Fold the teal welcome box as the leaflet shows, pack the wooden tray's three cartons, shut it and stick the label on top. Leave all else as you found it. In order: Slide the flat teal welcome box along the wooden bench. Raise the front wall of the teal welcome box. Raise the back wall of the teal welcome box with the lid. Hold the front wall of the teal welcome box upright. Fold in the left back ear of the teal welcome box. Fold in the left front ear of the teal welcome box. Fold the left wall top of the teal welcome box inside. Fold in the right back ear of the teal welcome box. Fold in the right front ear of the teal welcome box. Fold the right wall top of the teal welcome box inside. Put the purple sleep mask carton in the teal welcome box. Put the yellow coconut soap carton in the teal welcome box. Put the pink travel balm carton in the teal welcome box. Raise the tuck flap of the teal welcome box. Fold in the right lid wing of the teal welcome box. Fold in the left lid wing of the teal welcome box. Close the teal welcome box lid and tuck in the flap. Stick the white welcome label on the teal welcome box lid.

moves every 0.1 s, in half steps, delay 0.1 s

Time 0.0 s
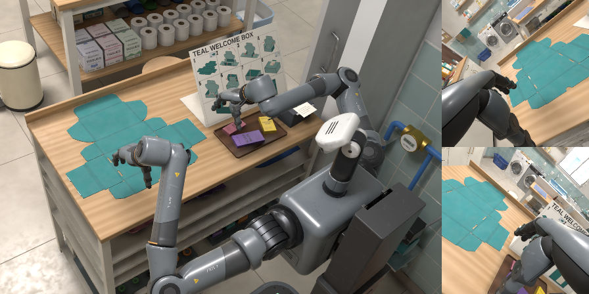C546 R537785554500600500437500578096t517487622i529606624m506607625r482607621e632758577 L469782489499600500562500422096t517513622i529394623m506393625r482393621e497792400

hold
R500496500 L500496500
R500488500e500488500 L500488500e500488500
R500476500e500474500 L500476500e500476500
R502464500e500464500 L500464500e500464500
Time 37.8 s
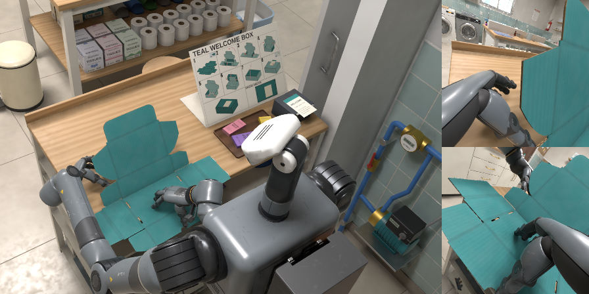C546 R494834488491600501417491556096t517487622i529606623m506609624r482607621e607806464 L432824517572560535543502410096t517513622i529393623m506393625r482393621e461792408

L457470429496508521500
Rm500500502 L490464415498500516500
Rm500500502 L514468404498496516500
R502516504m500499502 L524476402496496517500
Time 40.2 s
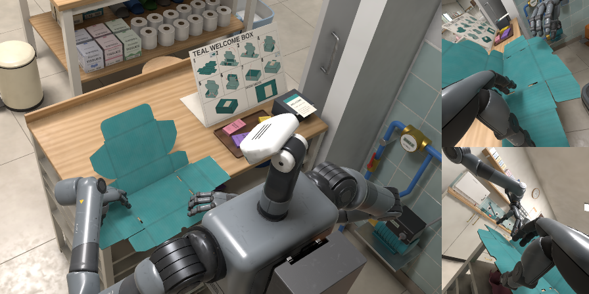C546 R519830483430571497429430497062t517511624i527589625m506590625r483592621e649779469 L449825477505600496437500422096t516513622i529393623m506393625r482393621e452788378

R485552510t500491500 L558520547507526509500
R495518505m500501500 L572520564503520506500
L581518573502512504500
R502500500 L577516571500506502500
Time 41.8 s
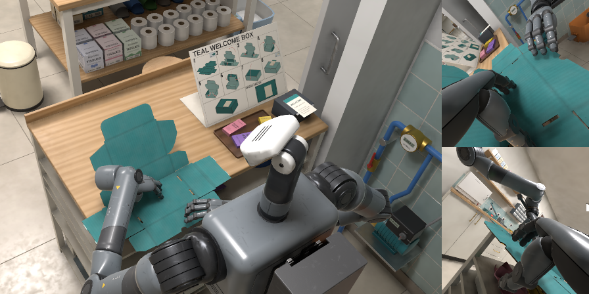C546 R517839484429571496430429496072t517503624i528590625m506591625r483591621e644784471 L471834497499600504423502436096t517513622i529393623m506394624r482393621e457792396

Lm500497501
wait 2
Lm500496501
Lt500499500
hold
Lm500495501
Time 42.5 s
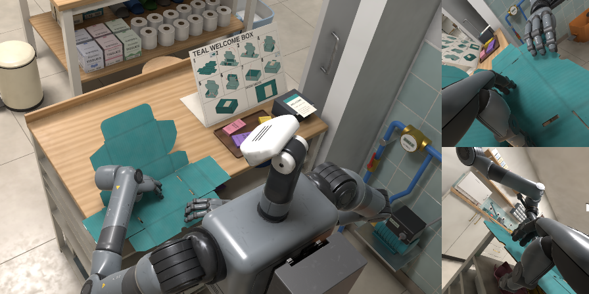C546 R517839485429571496430429496072t517503624i528590625m506591625r483591621e644784472 L471834497499600504423502436096t517513622i529393623m506394624r482393621e457792396

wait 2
Lm500495501
hold
Lm500494501
hold
Lm500494500
hold
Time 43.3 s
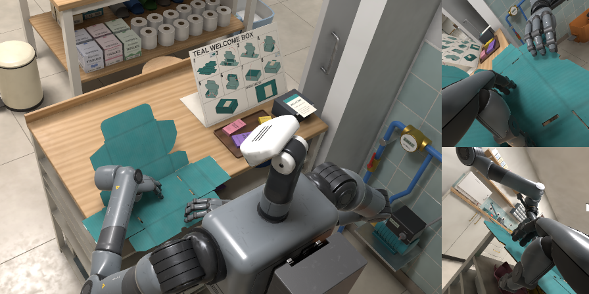C546 R517839485429571496430429496072t517503624i528590625m506591625r483591621e644784472 L470833497499600504423502436096t517513622i529393623m506394626r482393621e457792396

hold
hold
Lm500495499
hold
hold
Lt500501500
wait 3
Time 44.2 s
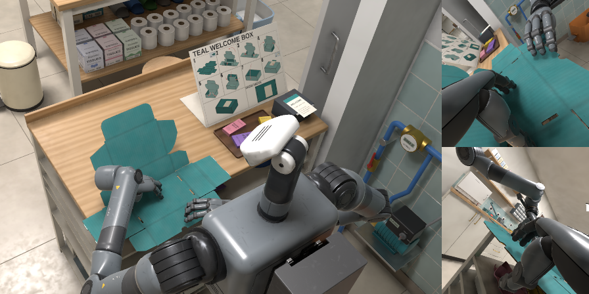C546 R517839485429571496430429496072t517503624i528590625m506591625r483591621e644784471 L470834497499600504423502436096t517513622i529393623m506392624r482393621e457792396

hold
Lm500496500
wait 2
Lm500496501
Lt500500499
hold
Lt500499500
Lt500500501
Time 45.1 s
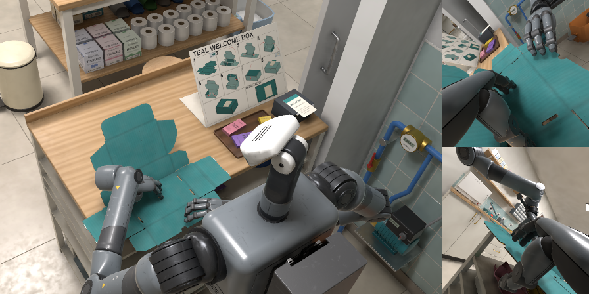C546 R517839485429571496430429496072t517503624i528590625m506591625r483591621e644784471 L471834497499600504423502436096t517513621i529393623m506393624r482393621e457792396

hold
hold
hold
hold
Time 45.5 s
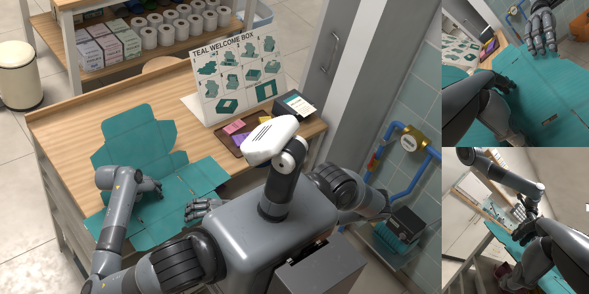C546 R517839485429571496430429496072t517503624i528590625m506591625r483591621e644784471 L471834497499600504423502436096t517513622i529393623m506393625r482393621e457792396

hold
hold
Lm500496501
hold
hold
L500522498
Lm500496500
hold
Lt500501499
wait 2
Lt500499500m500497500
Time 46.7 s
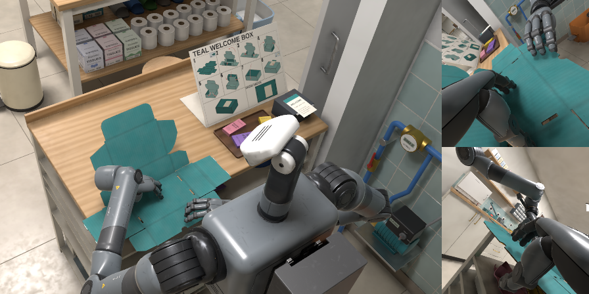C546 R517839485429571496430429496072t517503624i528590625m506591625r483591621e644784471 L470834497499600504423502436096t517513621i529393623m506392625r482393621e457792396

Lt500499501
hold
Lt500499501
Lt500501500m500498501
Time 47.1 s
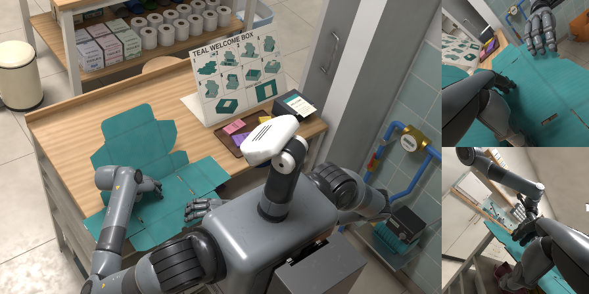C546 R517839485429571496430429496072t517503624i528590625m506591625r483591621e644784471 L470834497499600504423502436096t517512622i529393623m506392624r482393621e457792396

hold
R497502506 Lt500501500
R491506521
R486504530
R487486524
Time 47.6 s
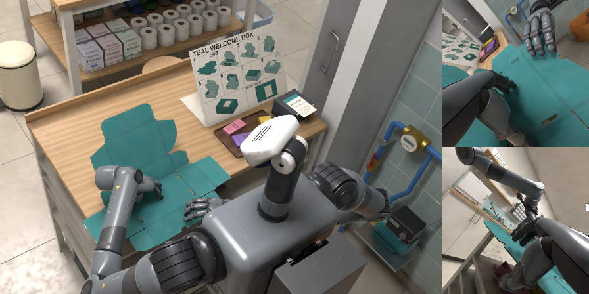C546 R516840486429571496429429496072t517503624i528590625m506591625r483591621e643784473 L471834497499600504423502436096t517513622i529393623m506392624r482393621e457792396

R492468513 Lm500498501
R497460506500504498500
R499458504500506498500
R495458507500506498500
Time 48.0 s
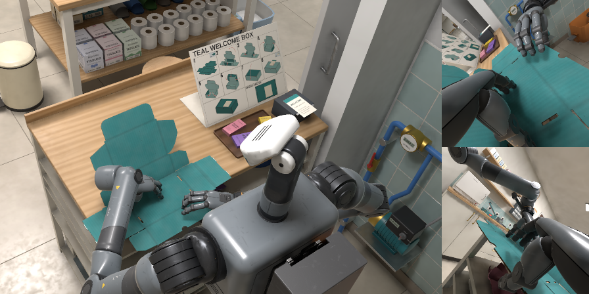C546 R514834489430571497429430497073t517502624i528590625m506591625r483591621e643783475 L471834497499600504423502436096t517513622i529393623m506393624r482393621e457792396

R492460513500506498500
R486460520500506498500t499503500
R483462522500504498500t498504500
R479466527500504498500
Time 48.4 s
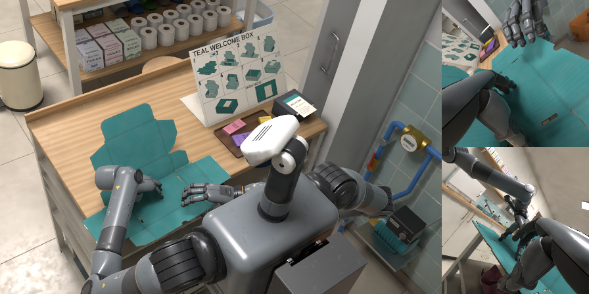C546 R513825491431572500428431500076t518499623i528590625m506591625r483591621e645782473 L470834497499600504423502436096t517513622i529393623m506392624r482393621e457793396

R478468531500506498500t498504501i500497500m500496500r500496500 Lm500499501
R476470537501512496500t498503501i500496500m500495500r500495500 Lt500499500
R475474543501518494500m500495500r500495500
R473484546500518496500t498503500i500496500m500495500r500495500
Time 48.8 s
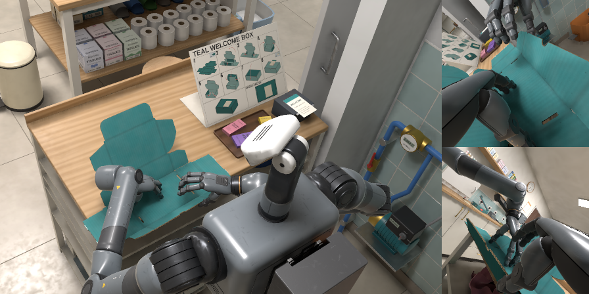C546 R510818496433574504426433505074t519498623i527588625m506588625r484588621e643782474 L470834498499600504424502435096t517513622i529393623m506392624r482393621e457793396

R469492546500518498500t498502500i500496500m500496500r500496500 Lt500499500
R468500548500516500500t498502500i500496500 Lm500501501
R468510548502516500500t498509501i500498500m500499500r500496500 Lt500498500
R469524546502514500500t498517502i500495500m500498500 Lm500502502
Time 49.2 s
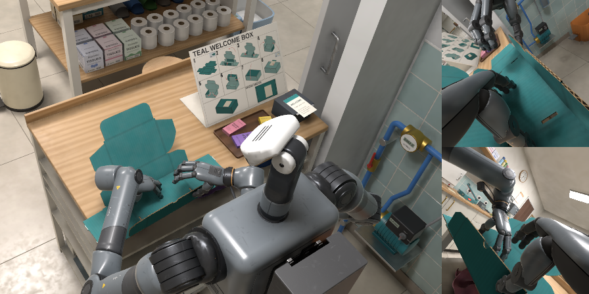C546 R504815505435575512426434515070t519497623i527584625m506583625r484584621e637790471 L470834498499600504424502435096t517512622i529393623m506391624r482393621e458793396

R476528533500512500500t498516501m500497500r500499500 Lt500498500
R491510507500512496500t498515500i500495499m500496499r500501500 Lt500497501
R504494485499516492500t499512499i500496499r500502500 Lt500497501m500502502
R511490476496518486500t499512498i500495499 Lt500496501
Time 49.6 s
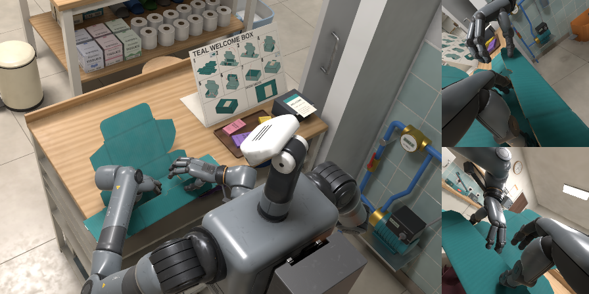C546 R500818510438577518427436522053t518510624i526579625m506580624r484581621e630796467 L470834498499600504424502435096t517510622i529393623m506392625r482393621e458793396

R511496474494520481500t499498500i500505501m500503501 Lm500502501
R507502477489522477500t499495500 Lt500498500m500503501
R504506481487522477500t499492500
R502508486487522477500i500502500
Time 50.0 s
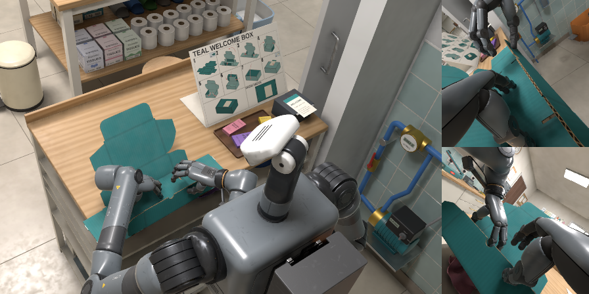C546 R503816505452585522423447536051t517513624i527580625m506581625r484583621e627800455 L470834498499600504424501435096t517509622i529393623m506391624r482393621e457793396

R501508488487524475500t500497500 Lm500504502
R501510488485524478500t500499500
R503512488485524480500 Lm500504502
R505516489483524480500t500502500
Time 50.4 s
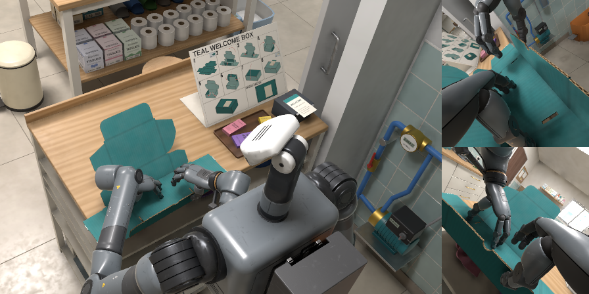C546 R505818502471593520424465554058t516508624i527582625m506582625r484583621e618805448 L470834498499600504424501435096t517509622i529393623m506392624r482393621e457792396

R501518488486522482500t500505500i500496500m500496500r500496500 Lt500498501m500505502
R492516481488510487500t500506500i500495500m500495500r500495500e469506498
R482512472493500491500t500509500i499492500m500491500r501492500e484502514
R478512468493496493500t500512500m500495500r500495500e486502520
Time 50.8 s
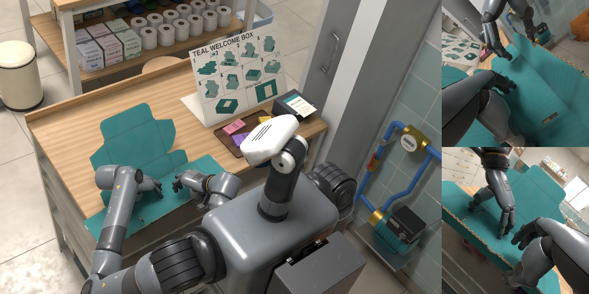C546 R505822498485598513429480567051t516512624i526579625m506579625r484580621e609807445 L470834498499600504424502435096t517509622i529393623m506392624r482393621e457792396

R480512472493496493500i499494500m500495500r500495500e489502522 Lm500505502
R488508485t500503500i500495500m500496500r500495500e496502515
Ri500498500m500499500
Rt501509498i499493498m500496499
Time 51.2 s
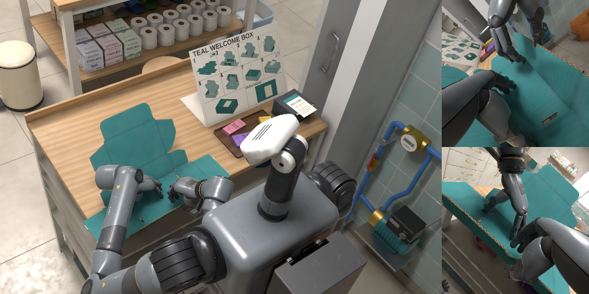C546 R502824492489599509426486566034t516522624i526572625m506572625r485573621e607807449 L470834498499600504424502435096t517509622i529393623m506392624r482393621e458792396

Rt501502500i500499500m500499500
Rt501508499i500495499m500497499 Lt500499500m500505502
Rt500497501i500503501m500500501
Ri500502500
Rm500501500 Lm500506502
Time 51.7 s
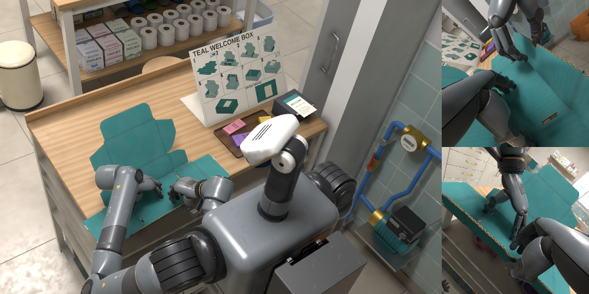C546 R502823492489599509426486566025t517527623i525567624m506569624r485571621e607807449 L470834498499600504424502435096t517509622i529393623m506392625r482393621e458792396

Lt500499500
hold
hold
hold
hold
hold
hold
hold
hold
hold
hold
hold
hold
Lm500506502
hold
hold
hold
hold
hold
hold
hold
hold
hold
hold
Lm500507502
hold
hold
hold
hold
hold
hold
Lm500506502
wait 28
R504502500507498507500t500501500i500499500m500499500r500498500
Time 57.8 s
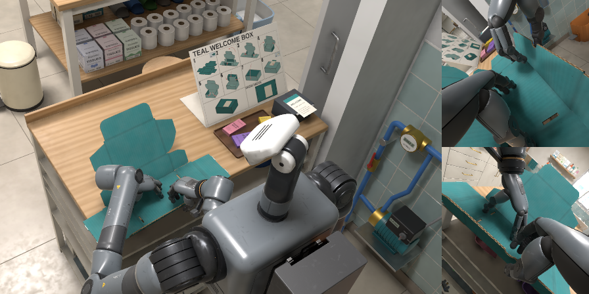C546 R502823492489599509426486566030t517524624i526570625m506570624r485571621e607807449 L471834498499600504424502435096t517510622i529393623m506393624r482393621e458792396

R510504497512498513500t500505499i500498500r500497500
R511506495514496514500t501516496i499493498m500496499r500497500
R509506493512496515500t500502500i500499500m500500501
R505504495507498511500t501510498i500495499m500497499
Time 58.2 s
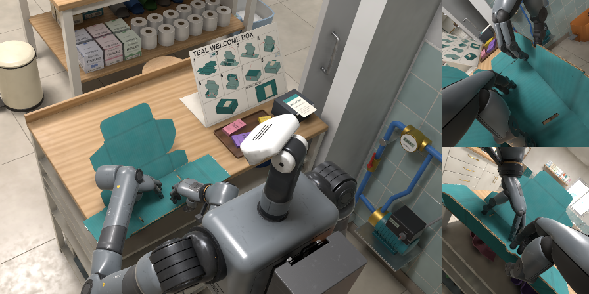C546 R503824491482597516427476564023t517529623i525567624m506569624r486568621e614806446 L471834498499600504424502435096t517509622i529393623m506393624r482393621e458792396

Rt499493502i500502501m500499501
Rm500499500 Lm500506503
Rt499496502i500501501m500499501r500497500
Rt500503500i500497500m500495500r500495500
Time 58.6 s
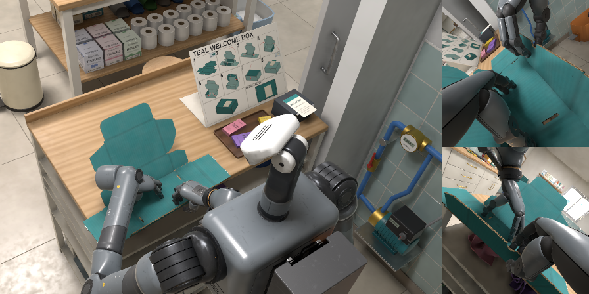C546 R504824490477595519428470562021t517530623i525566624m506567625r486568621e617805444 L471834498499600504424502435096t517509622i529393623m506393624r482393621e458792396

Rt500505500i500496500r500495500 Lm500505502
Rt500505500i500495500m500494500r500495500
Rt500504500i500496500m500495500r500495500
R498502502t500504500i500496500m500495500r500495500 Lt501499500
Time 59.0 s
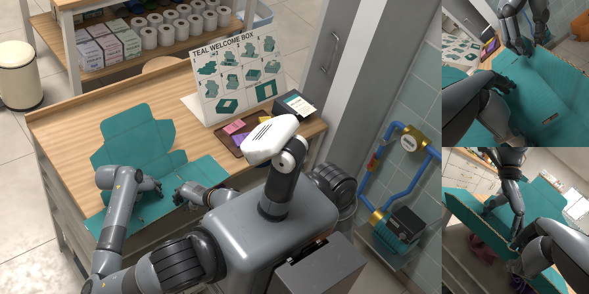C546 R504824490477595519428470562015t517532623i525564624m506563625r486563621e617805444 L471834498499600504424502436096t517509622i529393623m506393625r482393621e458792396

Rt500504500i500495500m500494500r500495500
Rt500504500m500495500r500495500 Lm500505501
Rt500504500i500495500m500494500r500495500
Rt500505500i500495500r500495500
